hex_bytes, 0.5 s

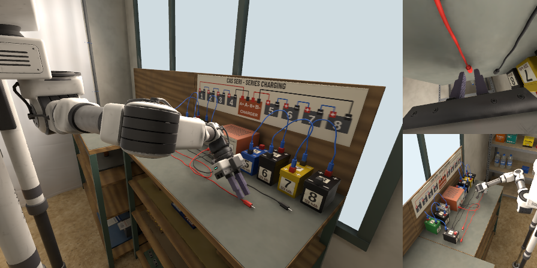R 150 377 506, 46 71 -54, 76 0 65, 21. Base. Camera 410, 1 33 94, 100 -4 0

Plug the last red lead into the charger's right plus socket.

8087FA8E97EC7FA7FCCFB800800800
